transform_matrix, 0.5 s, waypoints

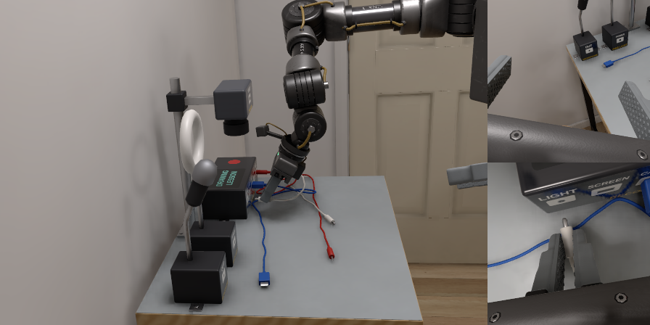R 568 -346 52, 44 -26 -86, -51 -86 0, 11. L 523 219 282, 71 -66 -25, -69 -59 -42, 110. Camera 1039 743 578, -34 -88 -35, -92 38 -7
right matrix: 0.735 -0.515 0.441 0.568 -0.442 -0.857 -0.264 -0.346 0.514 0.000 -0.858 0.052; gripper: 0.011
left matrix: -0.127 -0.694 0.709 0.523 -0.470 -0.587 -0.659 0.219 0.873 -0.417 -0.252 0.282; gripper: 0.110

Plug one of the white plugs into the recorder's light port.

right matrix: 0.744 -0.516 0.425 0.575 -0.452 -0.857 -0.249 -0.352 0.493 -0.006 -0.870 0.053; gripper: 0.000
left matrix: -0.127 -0.693 0.709 0.523 -0.471 -0.588 -0.658 0.218 0.873 -0.417 -0.252 0.282
